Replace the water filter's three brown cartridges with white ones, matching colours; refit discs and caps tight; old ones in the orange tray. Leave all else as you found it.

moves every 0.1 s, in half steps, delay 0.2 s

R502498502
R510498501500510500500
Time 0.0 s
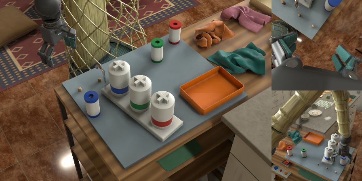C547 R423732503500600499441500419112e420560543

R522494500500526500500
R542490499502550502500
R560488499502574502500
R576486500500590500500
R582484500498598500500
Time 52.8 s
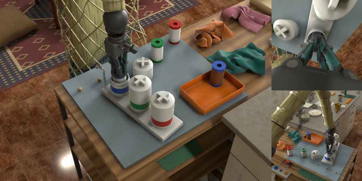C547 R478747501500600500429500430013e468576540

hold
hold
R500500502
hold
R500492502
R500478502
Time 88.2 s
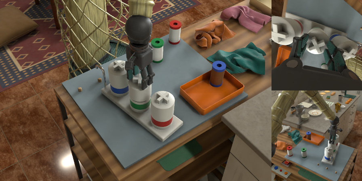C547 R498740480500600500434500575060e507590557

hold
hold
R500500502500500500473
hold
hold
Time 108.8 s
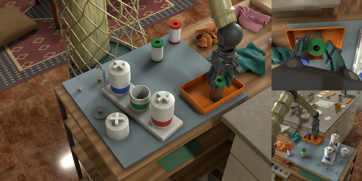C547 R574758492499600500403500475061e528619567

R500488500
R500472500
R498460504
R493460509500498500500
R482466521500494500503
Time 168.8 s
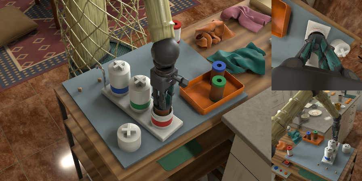C547 R518746459500600500429500430014e491602539

hold
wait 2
R502486502
R498474502
R484476497
R463488489
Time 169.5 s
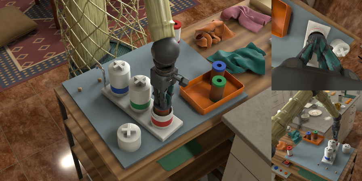C547 R518744459500600500429500430013e491600539

R437498481
R416506475
R401514482e450496474
R396518494e450496476
R399526508e448494478
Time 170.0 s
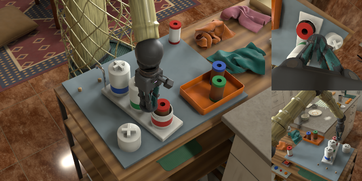C547 R503743455500600500429500430013e483598535

R406534521e446498476
R416550527
R428566526
R448582522
R467586517
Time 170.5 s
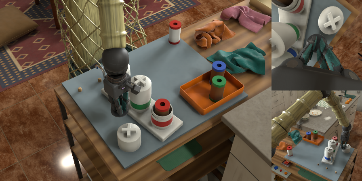C547 R475756459500600500429500430013e467600527

R481578511
R494558506
R500538502
R500522502
R500510502
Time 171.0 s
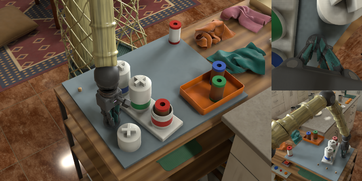C547 R470774461500600500429500430013e464612522

hold
hold
R500500502500500500519
hold
hold
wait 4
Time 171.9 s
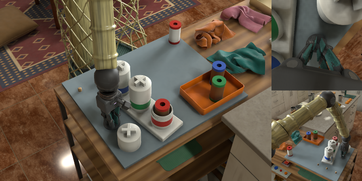C547 R470776461500600500429500430013e464614521

hold
R502488500
R502470500
R506444496500500500514
R513420493
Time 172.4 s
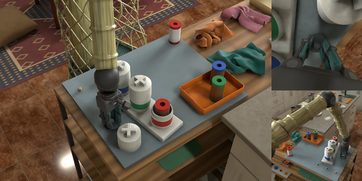C547 R470776461500600500429500430032e464614521

R526406480500500500527
R543408467e530456526
R560422457500500502514e542476525
R576438450e547496520
R586452459500500500509e549506518
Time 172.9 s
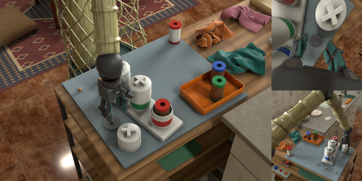C547 R477753456500600500429500430063e469600528

R590466477500500500500e549510518
R596472502e554504524
R598476528
R595480544
R578486548
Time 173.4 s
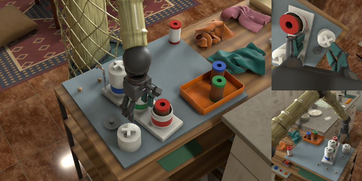C547 R501743449500600500429500430080e483600534

R559494541
R534506527
R515512513
R506512504
R502508502
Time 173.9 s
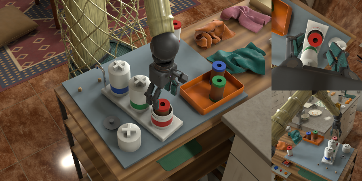C547 R517741459500600500429500430080e491599540

hold
hold
hold
R498512500500500500494
R498526500500500500490
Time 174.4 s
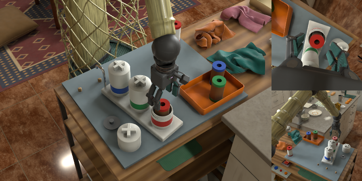C547 R518743460500600500429500430080e492600540

R500538502
R502542500
R502534500
R500522502
R500510502
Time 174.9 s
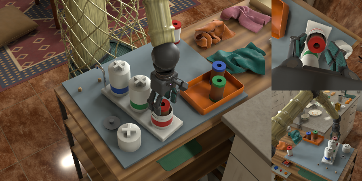C547 R518752459500600500429500430070e492605538

hold
hold
R500498502500500500474
hold
hold
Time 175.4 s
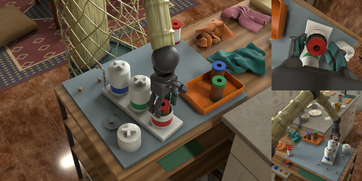C547 R518754459500600500429500430070e492608537

hold
hold
R500498502500500500492
hold
hold
R500480500
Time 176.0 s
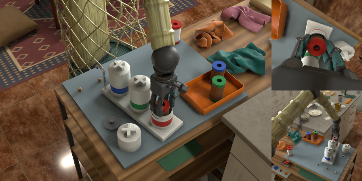C547 R518754460500600500429500430051e492608537

R500458500
R500432502e500452520
R502416502
R504422502
R504442504
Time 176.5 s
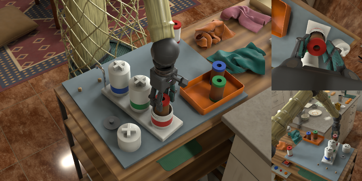C547 R518741459500600500429500430051e492598540

R513468515500498500500
R528484528500496500500
R548496550500494502500
R569502568500492500500
R578510578500490500500
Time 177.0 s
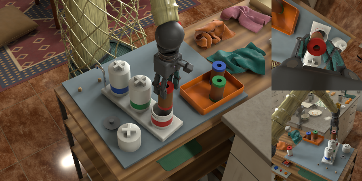C547 R522733464500600500430500429051e492591544

R578514578500488500500
R576518578500488500500
R574522576500490500500e551506544
R569528572500492500500e549514540
R557530561502492500500e540518529
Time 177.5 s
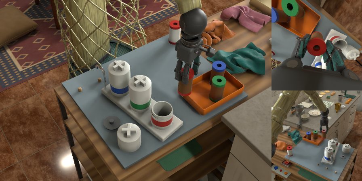C547 R542737484500600500438500422051e504590555

R537530537502494498500
R517526515500496498500
R502520504
R500512502
hold
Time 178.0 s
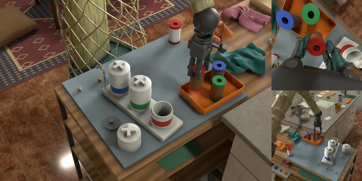C547 R553745495500600500442500419051e514594561

R500500502
hold
hold
R496486506500506500500
R489474513500514500500
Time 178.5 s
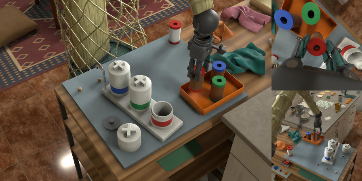C547 R553746495500600500442500419051e514596561

R480476525500518500500
R471490532500520502500
R478504524500516502500
R489516511500510500500
R496518504500506500500
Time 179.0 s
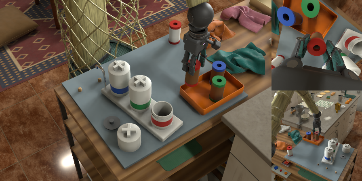C547 R548743500500600500431500428051e513590564

R498514502
hold
hold
hold
hold
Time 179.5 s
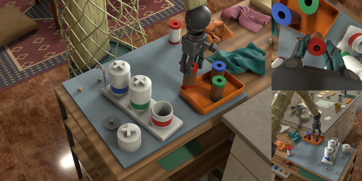C547 R548746501500600500428500430051e514592564

R511500489
R522502480
R526508478
R524516480
R513530487
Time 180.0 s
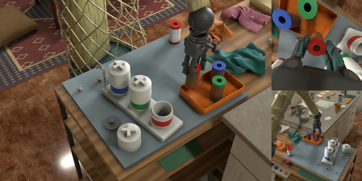C547 R551746498500600500428500430051e515593563

R504540494
R500538500
R502526500
R500520502
R500516502
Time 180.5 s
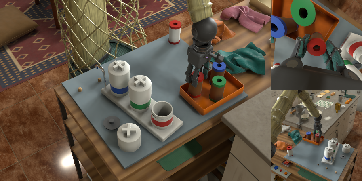C547 R553755496500600500428500430051e517602560

hold
R500502502
hold
hold
hold
R500500502500500500515
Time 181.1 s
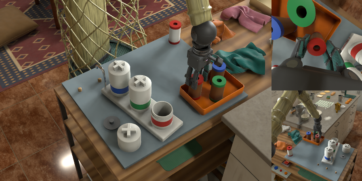C547 R553758496500600500429500430051e517605559

hold
hold
hold
R500496500
R500482500
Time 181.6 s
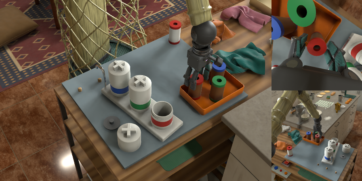C547 R553758496500600500429500430066e517605560

R500468502
R500464506
R499468512500500500503
R493476534
R489482557e507460535
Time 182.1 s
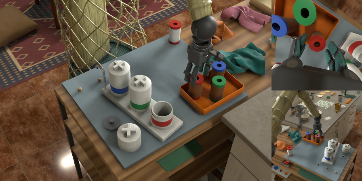C547 R553752497500600500428500430066e517601561

R488484581
R484484599500500500505
R482488605
R480490605502500502503
R484492603
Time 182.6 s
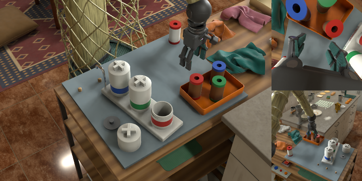C547 R550748516500600499428500430074e518589570

R484492603
R482494605500500500500
R482492605
R482494605
R482496605502500500503
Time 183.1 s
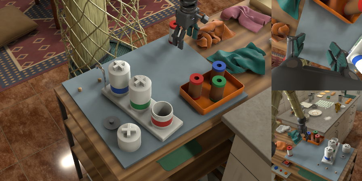C547 R544746544500600499428500430077e519578582

R482498605
R482498601
R485500591
R488504575
R492508548
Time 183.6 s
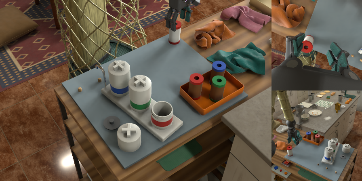C547 R539745572500600499428500430080e520571593

R496512526
R497514510
R498512502
R500506500
hold
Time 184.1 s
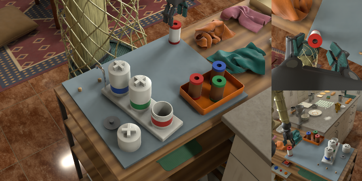C547 R538748581500600500428500430080e523572596

hold
R502512502500500500494
R504526504500500500490
R506538506
R506542504
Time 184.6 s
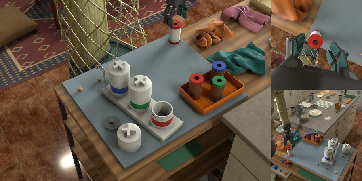C547 R538751582500600500428500430070e524575595

R502536504
R500524502
hold
R500502500
R500498500500500500474
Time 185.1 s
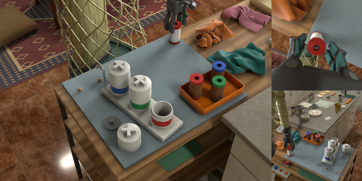C547 R539759583500600500428500430070e527582592

hold
hold
R500500502
hold
hold
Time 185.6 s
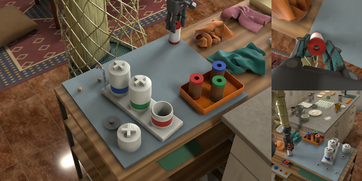C547 R539759583500600500428500430050e527582592

R500484500500498500493
R500470498500498500504
R499466492500500500500
R496472480
R494476453
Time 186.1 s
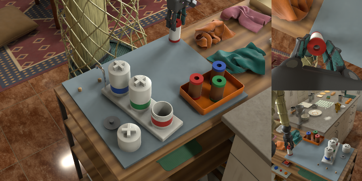C547 R539755582500600500429500430050e526579594

R488478429
R485476411
R482476400e469490459
R482478396e469494459
R484478398e469496457
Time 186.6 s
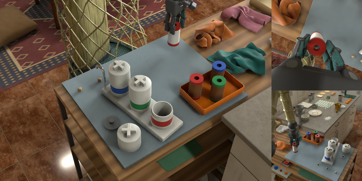C547 R536749565500600500429500430050e520574588

R484478396e471498460
R482480396e471502460
R482482398e471506458
R482482398e473506460
R482480396e473508460
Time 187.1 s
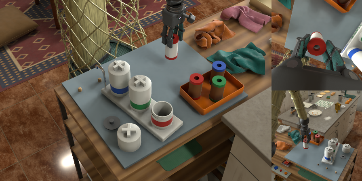C547 R531743537500600500429500430050e511573576

R482480396e473510460
R482480396e473514460
R482482396e475516460
R482482398e475520460
R484482398e475522460
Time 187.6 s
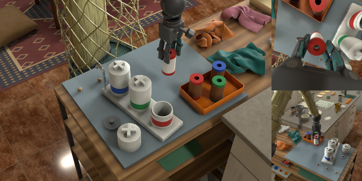C547 R526738509500600500429500430050e503576564

R482482396e475526460
R482482396e475528458
R482484396e475532456
R484486398e477536458
R485490409
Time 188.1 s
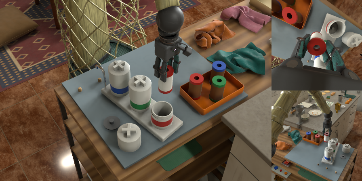C547 R521733477500600501429500430050e494584550

R486494423
R492500449
R496506476
R501508492
R500508500
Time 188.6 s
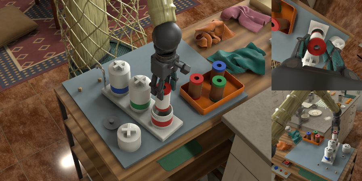C547 R518733460500600500429500430050e490592543

R500506504
hold
hold
hold
hold
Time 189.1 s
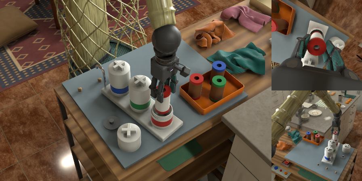C547 R518734459500600500429500430050e490593542

hold
R500514500
R500530500
R500548502
R502554500
R500556502
R500546502
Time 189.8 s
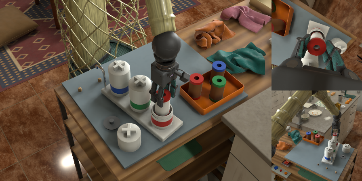C547 R518742459500600500429500430050e491598540

R500532502
R500520502
R500516502
R500514502
R500508502
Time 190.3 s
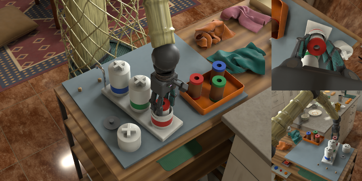C547 R518753459500600500429500430050e492607537

hold
hold
R500506502500500500516
hold
hold
hold
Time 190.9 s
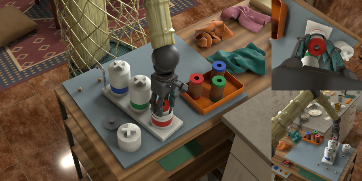C547 R518753460500600500429500430050e492607537

R500488500
R500472502
R498462500
R496464498
R485476489502500500497
